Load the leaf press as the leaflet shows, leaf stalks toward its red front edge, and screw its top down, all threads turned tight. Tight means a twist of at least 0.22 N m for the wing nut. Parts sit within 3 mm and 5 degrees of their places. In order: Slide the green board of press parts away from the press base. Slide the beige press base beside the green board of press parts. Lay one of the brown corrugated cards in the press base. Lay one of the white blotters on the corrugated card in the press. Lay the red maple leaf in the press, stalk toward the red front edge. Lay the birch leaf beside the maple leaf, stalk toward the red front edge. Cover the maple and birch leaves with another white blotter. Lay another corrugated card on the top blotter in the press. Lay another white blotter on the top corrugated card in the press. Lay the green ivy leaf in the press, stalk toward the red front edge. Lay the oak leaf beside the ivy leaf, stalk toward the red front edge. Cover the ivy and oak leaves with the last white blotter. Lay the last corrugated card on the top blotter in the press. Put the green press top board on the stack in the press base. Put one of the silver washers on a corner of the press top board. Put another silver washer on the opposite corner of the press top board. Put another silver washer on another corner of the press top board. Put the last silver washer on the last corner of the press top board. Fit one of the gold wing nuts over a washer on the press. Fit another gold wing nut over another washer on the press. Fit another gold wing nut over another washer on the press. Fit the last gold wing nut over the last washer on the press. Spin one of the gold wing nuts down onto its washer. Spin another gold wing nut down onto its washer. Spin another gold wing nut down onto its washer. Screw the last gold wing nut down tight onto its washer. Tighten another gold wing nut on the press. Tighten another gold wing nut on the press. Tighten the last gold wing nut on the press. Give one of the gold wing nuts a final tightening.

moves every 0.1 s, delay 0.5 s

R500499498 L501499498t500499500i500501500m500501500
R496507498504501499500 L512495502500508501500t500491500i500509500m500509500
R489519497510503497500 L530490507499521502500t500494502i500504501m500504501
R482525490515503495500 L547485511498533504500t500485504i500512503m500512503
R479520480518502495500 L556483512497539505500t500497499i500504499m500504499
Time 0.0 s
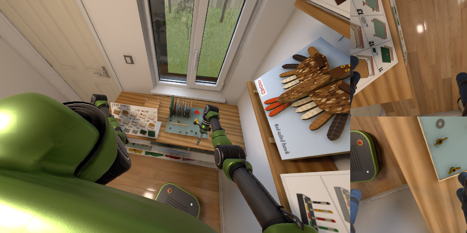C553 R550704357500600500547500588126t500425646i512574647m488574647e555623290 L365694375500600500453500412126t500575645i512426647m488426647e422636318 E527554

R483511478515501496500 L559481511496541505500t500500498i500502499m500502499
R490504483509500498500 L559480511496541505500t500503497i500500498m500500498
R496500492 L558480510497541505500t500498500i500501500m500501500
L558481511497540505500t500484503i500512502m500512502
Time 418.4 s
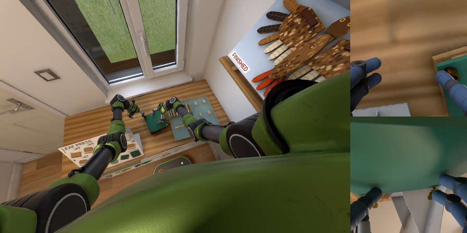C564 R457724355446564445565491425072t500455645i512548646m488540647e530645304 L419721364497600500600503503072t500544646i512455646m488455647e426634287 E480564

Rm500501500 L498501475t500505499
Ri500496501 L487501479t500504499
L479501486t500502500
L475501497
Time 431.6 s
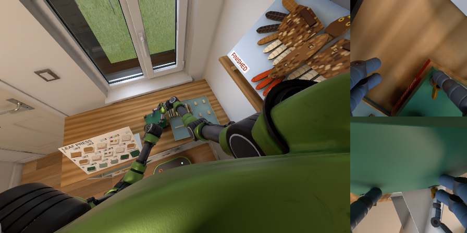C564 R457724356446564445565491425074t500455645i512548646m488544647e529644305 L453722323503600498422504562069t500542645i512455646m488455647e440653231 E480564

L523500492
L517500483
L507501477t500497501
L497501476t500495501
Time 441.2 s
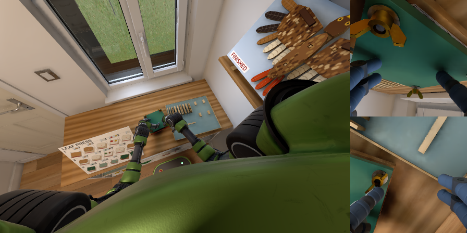C564 R485721341503600497578496438074t500456646i512547647m488547647e549653264 L453724349540577549417508556073t500546646i512456647m488455647e440653231 E480564

R512501480t500503501 Lt500508500
R500501477t500505501 Li500497501
R491502479t500506501
R481502486t500507501
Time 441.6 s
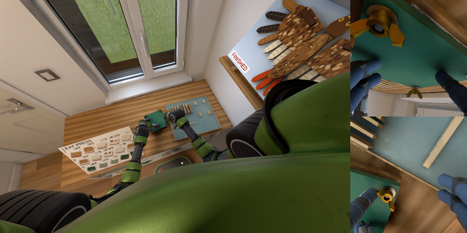C564 R492721344502600497578496438083t500447644i512547647m488547647e549653262 L453724349540577549417508556073t500546646i512455647m488455647e440653231 E480564

R476501494
R474501505
R478501514 Li500496501
R486501522
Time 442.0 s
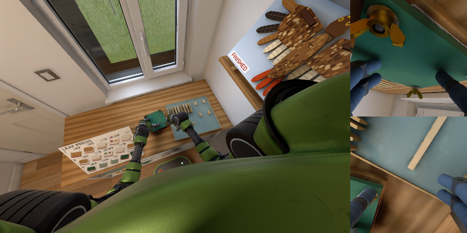C564 R494721337503600497578496437081t500449645i512547647m488547647e553652257 L453724349540577549417508556073t500546645i512456646m488455647e440653231 E480564

R496501526t500495500
R507501526t500494500 Li500495501
R516501521t500493499
R522501512t500495499
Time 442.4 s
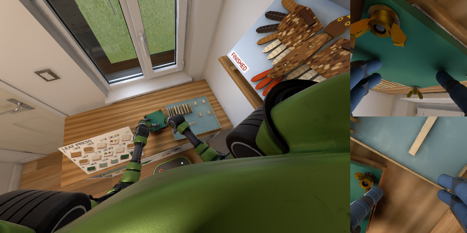C564 R487721336503600497578496437073t500457646i512547647m488547647e551652261 L453724349540577549417508556074t500546645i512456646m488455647e440653231 E480564

R524501501
R521501490
R515501482t500502500
R504501478t500504500
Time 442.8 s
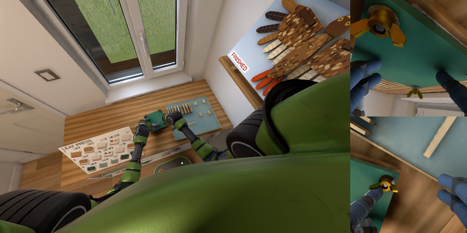C564 R487722343503600497578496438077t500453646i512547647m488547647e548653265 L453724350540577549417507556073t500546645i512455646m488455647e441653231 E480564

R494501477t500505501
R484501483t500506501
R477502490t500506501 Lt500509500i500495502
R475501502
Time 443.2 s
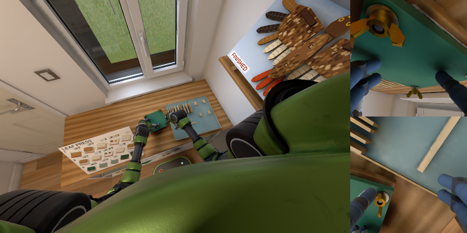C564 R494721341502600497578496438083t500447645i512547647m488547647e551652259 L453724349540577549417507556073t500546645i512455646m488455647e440653231 E480564

R476501512
R484501520t500498500
R492501525t500496500
R504501526t500494500
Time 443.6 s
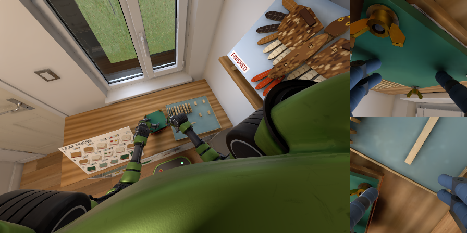C564 R491722335503600497578496437076t500454646i512547647m488547647e553652257 L453724349540577549417507556073t500546645i512456646m488455647e440653231 E480564

R513501523t500493500 Lt500508500i500493501
R521501515t500494499
R525501505
R523501493 Lt500508501
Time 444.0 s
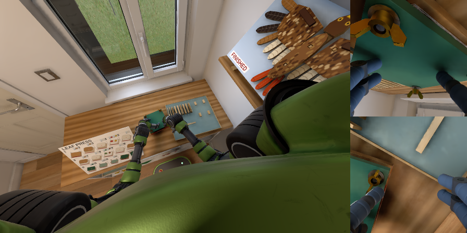C564 R485722339503600497578496438072t500458646i512547647m488547647e550653263 L453724349540577549417508556074t500547645i512456647m488455647e440653231 E480564

R517501484t500502500
R507502478t500504500
R497501477t500505501 Lt500508500
R487501481t500506501
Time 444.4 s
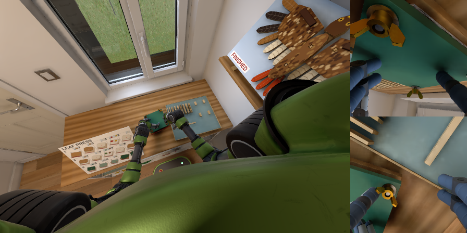C564 R490722344502600497578496438081t500449645i512547647m488547647e549653263 L453724349540577549417508556074t500546645i512455647m488455647e441653231 E480564

R479501488t500505501
R475501498t500504500 Li500493501
R475501509t500501500
R481501518t500499500
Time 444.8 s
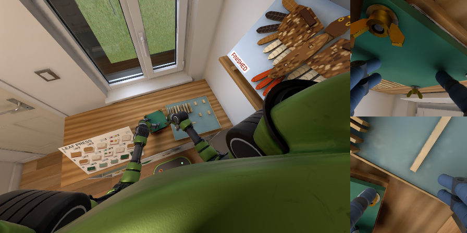C564 R494722338503600497578496437082t500448645i512547647m488547647e552652257 L453724349540577549417507556074t500546646i512455647m488455647e440653231 E480564

R489501525t500496500
R501501525
R510501522t500493500
R512501515t500494500
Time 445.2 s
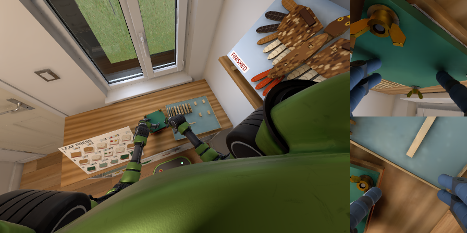C564 R488722336503600497578496437074t500456646i512547647m488547647e552652260 L453724349540577549417507556074t500547646i512456647m488455647e440653231 E480564

Rt500496500
hold
Rt500501500
Rt500502500
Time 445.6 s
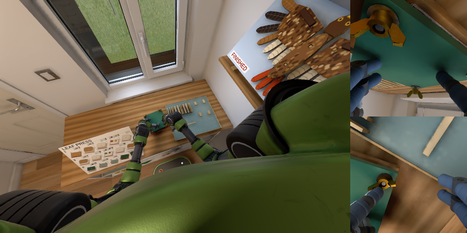C564 R486722342503600497578496438077t500453646i512547647m488547647e549653264 L453724350540577549417507556074t500546646i512455647m488455647e441653231 E480564

Rt500503500
R500497503t500502500i500498500m500498500 Li500493501
R499489503t500506500i500495500m500495500
R495477507501499500500t500510500i500492500m500492500 Lt500508499i500493500
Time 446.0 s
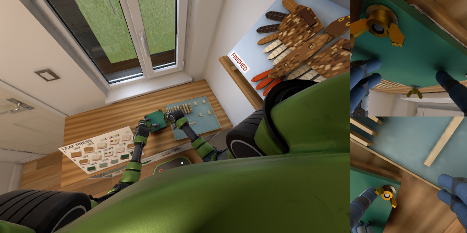C564 R488722344502600497578496438082t500448645i512547647m488547647e548653264 L453724349540577549417507556074t500546646i512455647m488455647e440653231 E480564

R491466514501497501500t500512500i500492500m500492500
R482466528501494501500t500501500i500502500m500502500
R472476545500491501500
R464493558500490500500i500505500 L500516497i500492501
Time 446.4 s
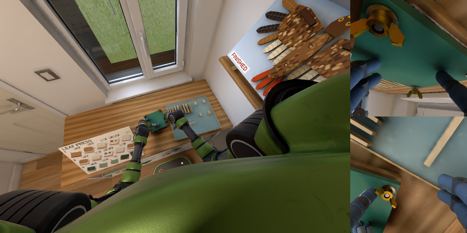C564 R488722344503600497578496438081t500449645i512547647m488546647e548653265 L453724349540577549417507556074t500546646i512455647m488455647e441653231 E480564

R461508563499489499500 Lt500507501
R467514553499491498500
R479511533499494499500 Lt500507501
hold
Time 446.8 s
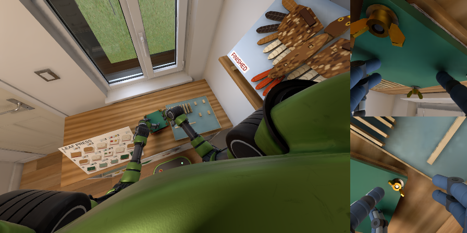C564 R483711351502600499582498442070t500456646i512543647m488542647e544653271 L453724350540577549417507556074t500547645i512455646m488455647e440653231 E480564

Li500493502
Li500494502
hold
hold
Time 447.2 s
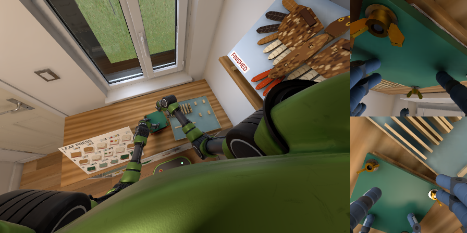C564 R473713367503600498587496451074t500454645i512545647m488545647e532650289 L453724349540577549417507556073t500545645i512454646m488455647e441653230 E480564

hold
R500501502 Lt500508500
R500502502
hold
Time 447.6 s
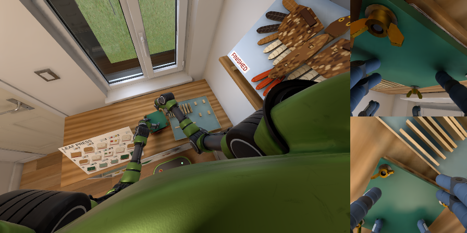C564 R472714369503600498588496452074t500454645i512545647m488545647e531650290 L453724349540577549417507556074t500546645i512455646m488455647e440653231 E480564

hold
hold
R501507501
R501513500 Li500493501
R501519499
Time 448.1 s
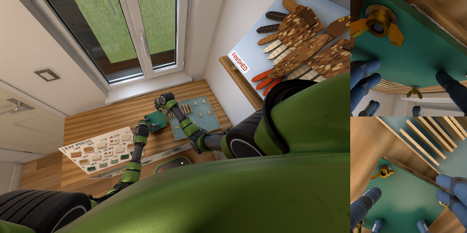C564 R472714370503600498588496452074t500454645i512545647m488545647e531650290 L453724349540577549417508556074t500546645i512455647m488455647e441653231 E480564

R500520500501500500500
R500516501
R499511502
R496505509
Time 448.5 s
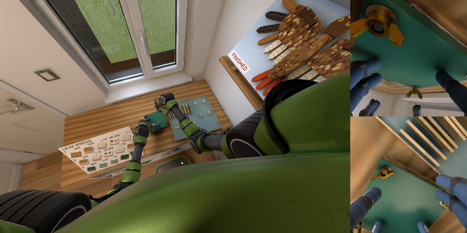C564 R472716369503600498588496452074t500454645i512545647m488545647e531650290 L453724349540577549417508556074t500546645i512455647m488455647e441653231 E480564

R493503516
R498501522
R507501523 Lt500508501
R517501519
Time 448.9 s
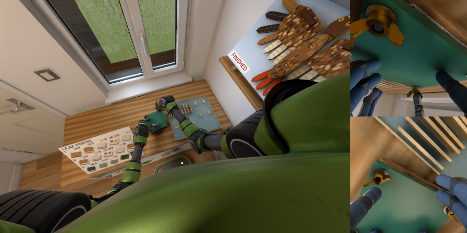C564 R472721369503600499588496452074t500454645i512545647m488545647e531650291 L453724349540577549417508556074t500546645i512455647m488455647e441653231 E480564

R523501511
R525501499 Lt500509500
R522501489 L501517497
R514501481t500503500
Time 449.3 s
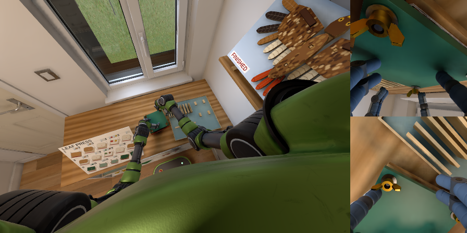C564 R471721375503600499588496452074t500454645i512545647m488545647e529648295 L453724349540577549417508556074t500546645i512455647m488455647e441653231 E480564

R504502477 L501516497t500510500
R493502477t500504500
R484502482t500504500
R477501492499499500500t500503500
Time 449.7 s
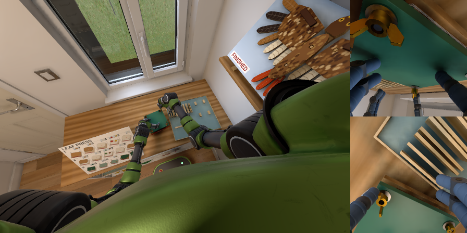C564 R479721375503600499588497452077t500451645i512545647m488545647e532649293 L453724349540577549417507556073t500545646i512454647m488455647e441653230 E480564

R474501502 Lt500509499i500493500
R477501513 Li500493500
R484501521t500497500
R495501526t500495500
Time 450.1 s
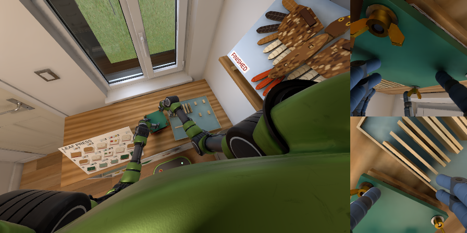C564 R478721369503600499587497452073t500455645i512545647m488545647e534651288 L453724349540577549417507556074t500546646i512455647m488455647e440653230 E480564

R506501526t500494500
R516501521t500494500 Lt500509500
R523501512
R525501500
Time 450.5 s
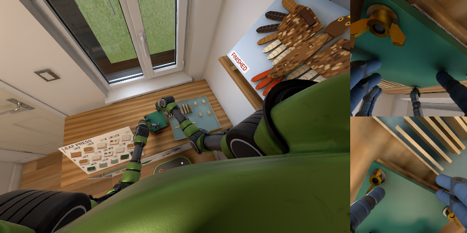C564 R471722370503600498588496452069t500459645i512545647m488545647e530649292 L453724349540577549417507556074t500547645i512455646m488455647e440653231 E480564

R522501490t500501501
R514501481
R504501477t500504501 Lt500509501i500494502
R493502477t500506500
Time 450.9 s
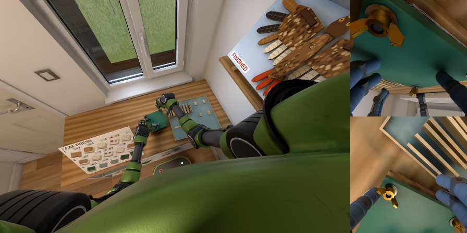C564 R476722377503600498588496453077t500450645i512545647m488545647e530648296 L453724349540577549417507556074t500546645i512454646m488455647e441653230 E480564

R483502480t500507500
R476501490
R474501501 Lt500509500
R477501514
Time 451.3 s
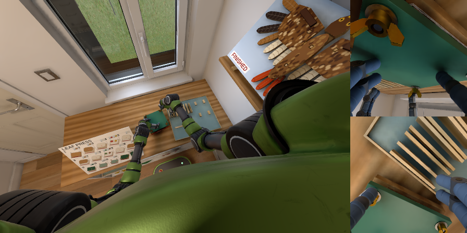C564 R480722372503600499588497452079t500449646i512545647m488545647e534650290 L453724349540577549417507556074t500546645i512455646m488455647e440653230 E480564

R484501522t500497500 Lt500508500
R495501526t500496500
R506501526t500495500
R517501521t500495499
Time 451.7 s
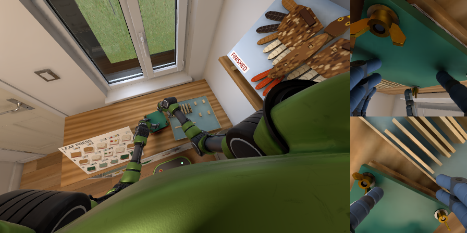C564 R473722368503600498588496452069t500458646i512545647m488545647e532650289 L453724349540577549417507556074t500547646i512456647m488455647e440653231 E480564

R523501512t500496499
R525501500
R522501489
R515501481t500503500
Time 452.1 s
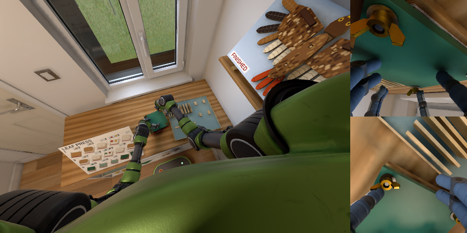C564 R471722374503600498588496453072t500456646i512545647m488545647e529648296 L453724349540577549417507556074t500546646i512455647m488455647e441653231 E480564

R505501477t500504501 Lt500508499i500493500
R493502477t500506501
R483502482t500506501
R476502491 Lt500508500
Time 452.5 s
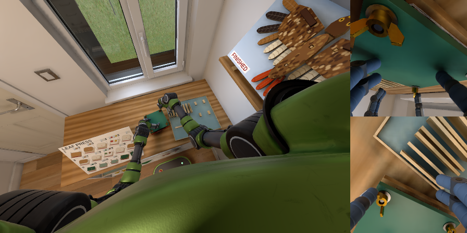C564 R479722375503600498588497453079t500449645i512545647m488545647e532649294 L453724349540577549417507556074t500546646i512455647m488455647e441653230 E480564

R474501501
R478501513
R484500521t500497500
R495501526t500496500
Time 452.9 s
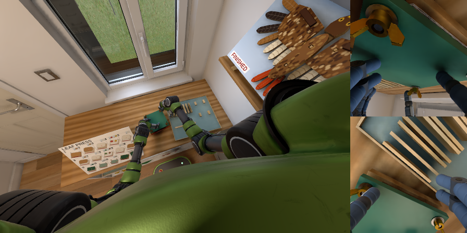C564 R478722369503600499588497452073t500455646i512545647m488545647e534651288 L453724349540577549417507556074t500547645i512455646m488455647e440653230 E480564

R505501526t500495500
R516501521t500495500 Li500493502
R523500512t500496499 Lt500508501
R525501500
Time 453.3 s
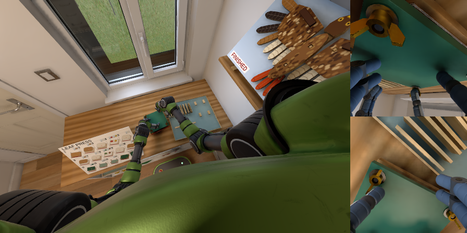C564 R471722370503600498588496452069t500459646i512545647m488545647e530649292 L453724349540577549417507556074t500547645i512455646m488455647e440653231 E480564

R522501490
R514501481t500503500 Li500494501
R505501477t500505501
R493502477t500506501
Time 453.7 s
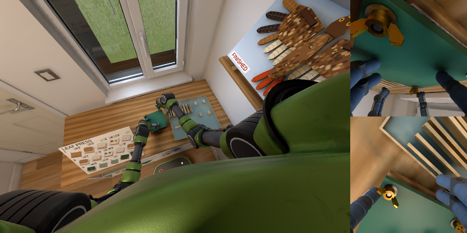C564 R476722377503600498588496453077t500450645i512545647m488545647e530648296 L453724349540577549417507556074t500546645i512454647m488455647e441653230 E480564

R484502481t500506501
R476501491t500505500 Lt500508500
R474501501
R477501513
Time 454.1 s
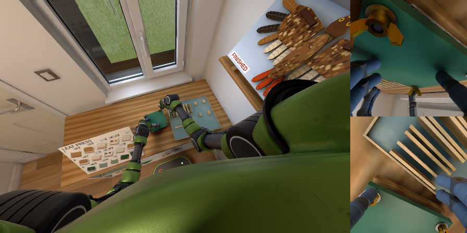C564 R480722371503600499588497452077t500450645i512545647m488545647e534650290 L453724349540577549417507556074t500546646i512455647m488455647e440653230 E480564

R483501521t500497500
R496501524t500495500
R506501524t500493500
R510500518t500493500
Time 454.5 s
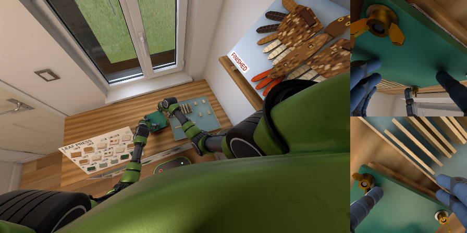C564 R473722368503600499588496452069t500459645i512545647m488545647e532650289 L453724349540577549417507556074t500547646i512455647m488455647e440653231 E480564

Rt500495500
hold
R502501503
Rt500502500
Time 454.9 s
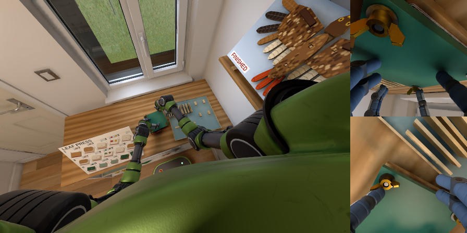C564 R472723375503600498588496453073t500454645i512545647m488545647e529648295 L453724349540577549417507556074t500546646i512455647m488455647e441653231 E480564

Rt500503500
R501496502t500500501i500492500m500491500
R499488502t500500501i500488500m500488500 Lt500507500
R498478502501497499500t500501500i500488500m500488500 Lt500507499
